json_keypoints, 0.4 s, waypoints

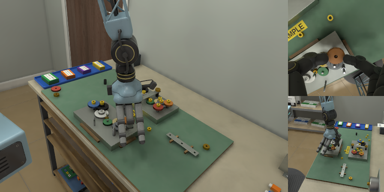R 558 -57 87, 8 -7 -99, -71 -70 -1, 31, tips 0 -29 158, 30 123 159, 0 26 161, -30 127 155. Camera 47 -420 596, 72 44 -54, 57 -82 10
{"arm": {"points": [548.3, -48.5, 206.5, 575.9, -39.1, 87.3, 539.6, -75.0, 87.0], "thumb": [0.0, -28.6, 158.0], "index": [30.3, 123.1, 158.5], "middle": [0.0, 25.7, 160.6], "ring": [-30.3, 126.9, 154.9]}}

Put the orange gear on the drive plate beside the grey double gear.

{"arm": {"points": [548.4, -47.1, 199.6, 570.7, -42.9, 80.4, 545.0, -68.2, 80.1], "thumb": [0.0, -23.6, 155.7], "index": [30.3, 122.2, 159.1], "middle": [0.0, 17.1, 157.1], "ring": [-30.3, 128.1, 153.7]}}
